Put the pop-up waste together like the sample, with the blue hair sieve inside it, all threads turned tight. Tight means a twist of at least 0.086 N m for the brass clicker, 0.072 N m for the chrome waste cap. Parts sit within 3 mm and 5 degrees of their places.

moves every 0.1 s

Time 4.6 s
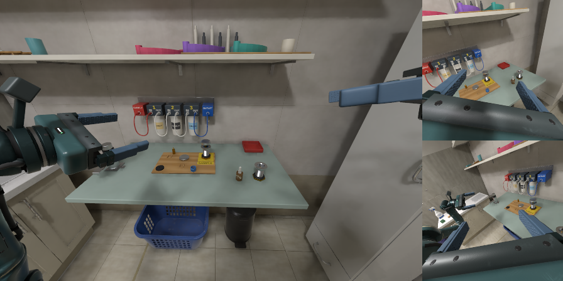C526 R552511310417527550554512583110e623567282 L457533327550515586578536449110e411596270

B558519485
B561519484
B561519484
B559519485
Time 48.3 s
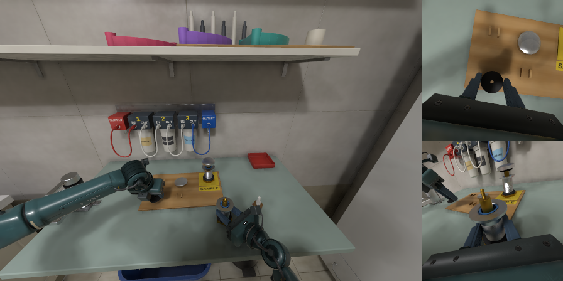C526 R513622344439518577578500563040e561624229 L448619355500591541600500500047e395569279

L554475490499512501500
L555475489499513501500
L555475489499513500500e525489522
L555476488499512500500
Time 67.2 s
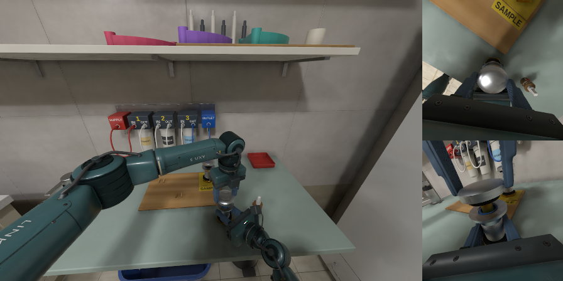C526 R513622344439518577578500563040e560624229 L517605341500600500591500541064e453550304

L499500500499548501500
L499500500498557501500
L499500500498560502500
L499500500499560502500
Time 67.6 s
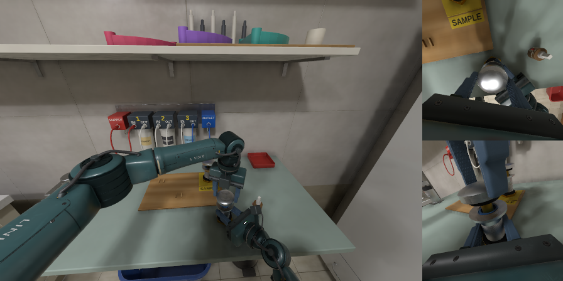C526 R513622344439519577578500563040e560624229 L517605341501600500591499458064e452549304

L499500500499559502500
L499501500498559503500
L499501501498559503500
L499501501499559502500
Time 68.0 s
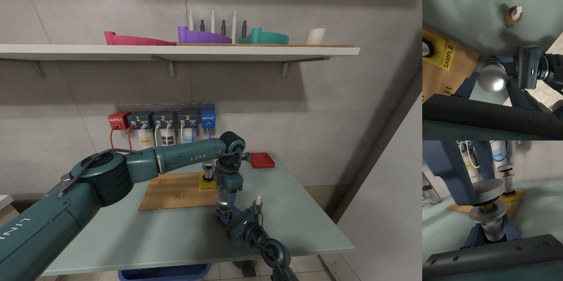C526 R513622344439518577578500563040e560624229 L517605341500600500524500403064e453548304

L498501501499559501500
L498501501498559501500
L498500501498559502500
L499500501498559502500
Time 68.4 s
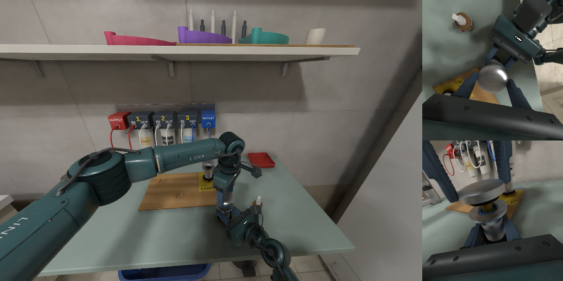C526 R513622344439518577578500563040e560624229 L517605341501600501439501421064e452548304

L499501501498558502500
L499501501498558502500
L499501501498559502500
L499501501498559502500
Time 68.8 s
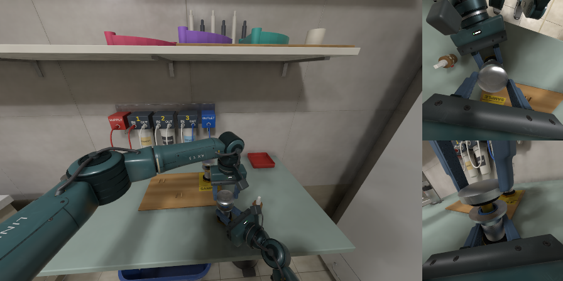C526 R513622344439519577578500562040e560624229 L517605341501600500400501498064e452547304

L499501501498559503500
L499501501499559503500
L499501501499554502500
L499501501499534502500
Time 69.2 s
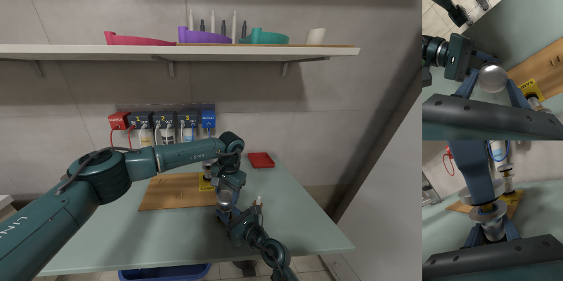C526 R513622344439518577578500562040e560624229 L517605341501600500430501571064e452547304

L499500501500512501500
hold
hold
L499500501500497501510
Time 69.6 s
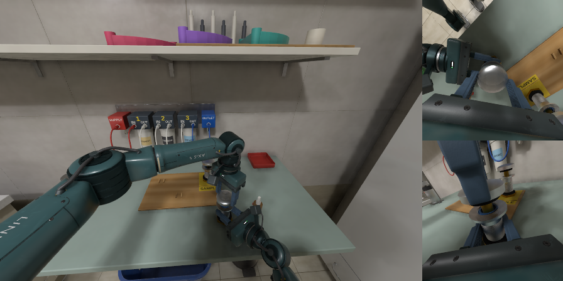C526 R513622344439518577578500562040e560624229 L517605341501600500433501575064e452547304

L499500501500492501509
L500500500501474500500
L500501500502456499500e499504500
L500501500502448499500
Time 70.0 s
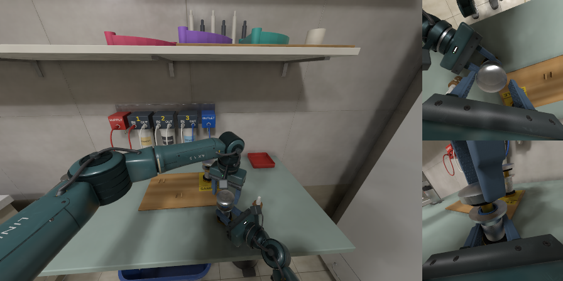C526 R513622344439518577578500563040e561624229 L516605341500600500407500536073e452547304

L501500499502446499500
L501500500502446499500
L500500500501446499500
L500500500501446498500
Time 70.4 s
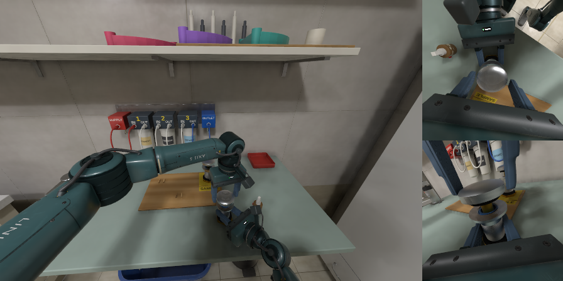C526 R513622344439518577578500563040e561624229 L517605341500600500410500456073e453548304

L501500500502446499500
L500500501502446499500
L500500501502446499500
L500501500502446499500
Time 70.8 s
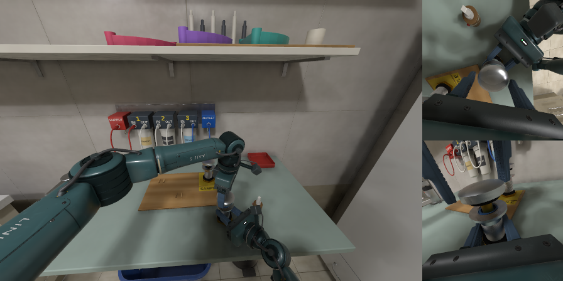C526 R514622344439518577578500563040e561624229 L517605341500600500471500404073e453548304

L500501500502446499500
L500500500502447499500
L500500500501447498500
L501500500501446498500
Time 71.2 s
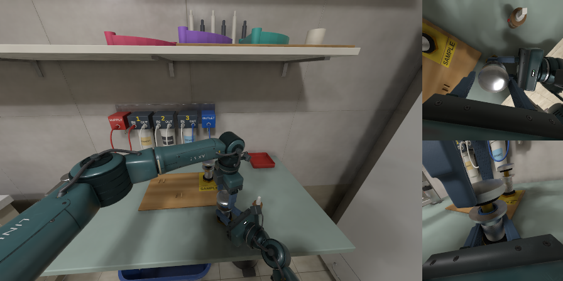C526 R513622344439518577578500563040e561624229 L517605341500600500550500413073e452548304

L500500500502446499500
L500500500502446499500
L500501500502446499500
L500501500501446499500
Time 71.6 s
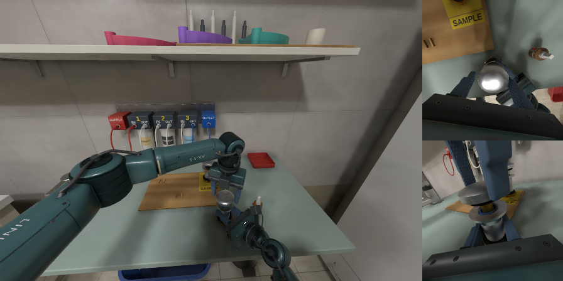C526 R514622344439518577578500563040e561624229 L517605341500600500597500477073e452549304

L500500500501446499500
L500500500502446499500
L500500500502446499500
L500500501501446499500
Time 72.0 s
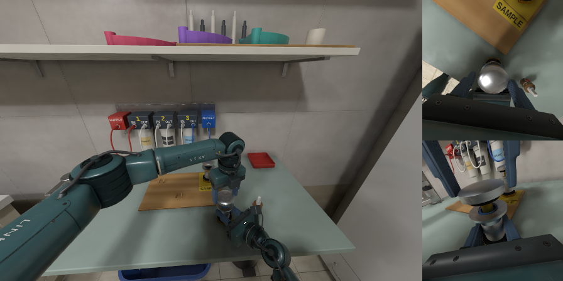C526 R513622344439518577578500563040e561624229 L517605341500600500588500547073e452549304

L500500501501450499488
L501500500501471500500
L500500500500497500500
L500500500499526500500
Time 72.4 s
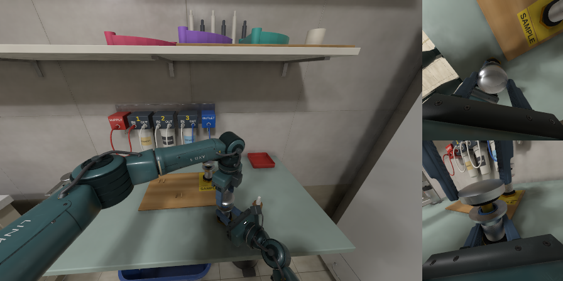C526 R513622344439518577578500563040e561624229 L517605341500600500564500577064e453550304

L500500500499549501500
L500500500498558502500
L500500500498559502500
L499501500498558502500
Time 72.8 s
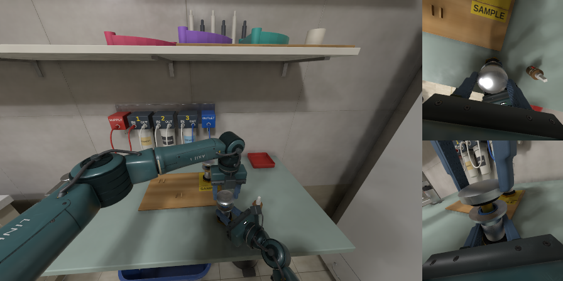C526 R513622344439518577578500563040e561624229 L517605341501600500600499501064e452549304

L499501500498558502500
L499501500498559502500
L499501500498559502500e499503499
L498501500499559502500
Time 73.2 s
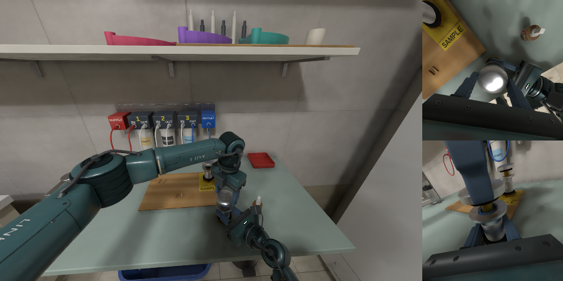C526 R513622344439518577578500563040e560624229 L517605341501600500563500423064e452549304

L498501500498559502500
L498501501498559502500
L499501501498558502500
L499501501498558501500
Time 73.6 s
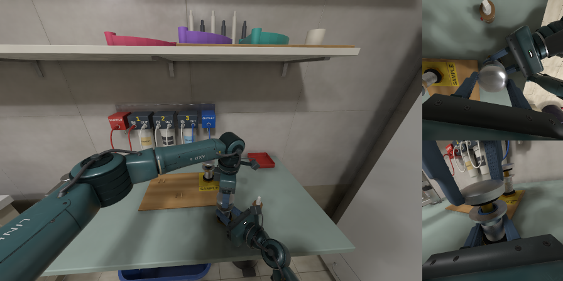C526 R513622344439518577578500563040e561624229 L517605341500600500480500402064e453549304

L499500501498559501500
L499500501498559501500
L499500501498559502500
L499500500499558502500
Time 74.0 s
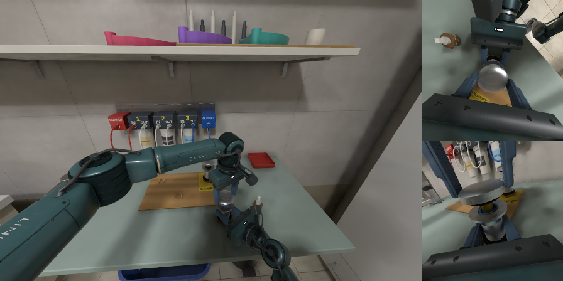C526 R513622344439518577578500563040e560624229 L517605341501600500411501455064e452548304

L499500500499558502500
L499500500498559502500
L499500500498559503500
L499500500498559503500
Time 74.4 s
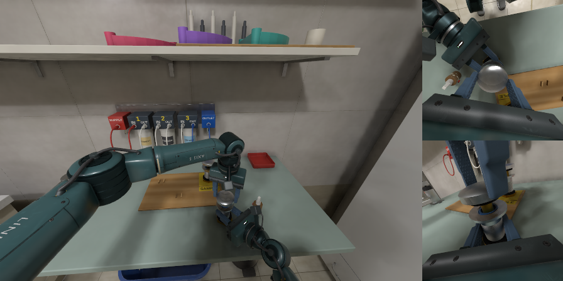C526 R513622344439518577578500563040e560624229 L517605341501600500405501531064e452548304

L499501500498555502500
L499501501499534501500
L499500501500512501500
hold
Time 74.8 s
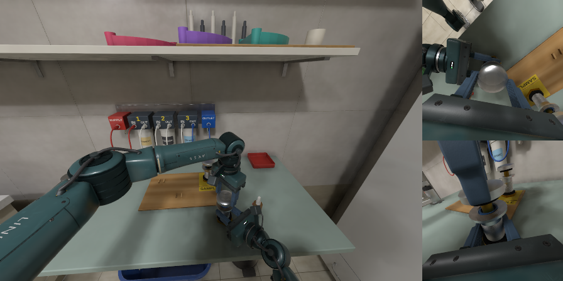C526 R513622344439518577578500563040e561624229 L517605341501600500434501575064e452547304

hold
L499500501500497501509
L499500501500491500500
L500500500501472499500
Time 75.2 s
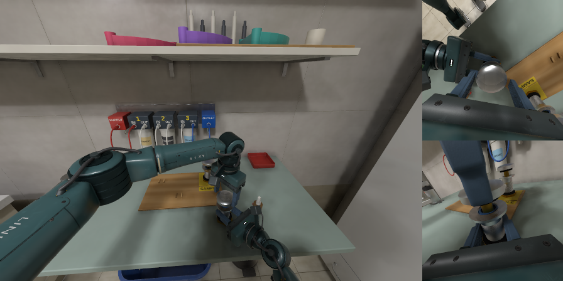C526 R514622344439518577578500563040e561624229 L517605341500600500426501567073e452547304

L500501500502453499500
L500501500502445499500
L500500500501444499500
L500500500501444499500
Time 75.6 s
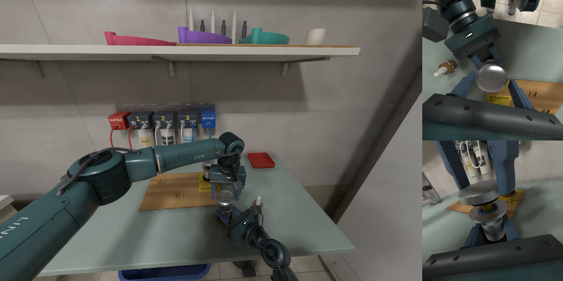C526 R513622344439518577578500563040e561624229 L516605341500600500400500491073e452547304

L501500500502444499500
L501500500502444499500e501503500
L500500500502443499500
L500500500502443499500
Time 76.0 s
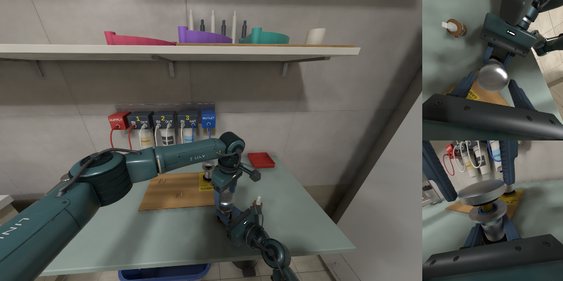C526 R513622344439518577578500563040e561624229 L517605341500600500433500426073e453548304

L500500500502444498500
L500501500502444498500
L500501501501444499500
L500500501501444499500
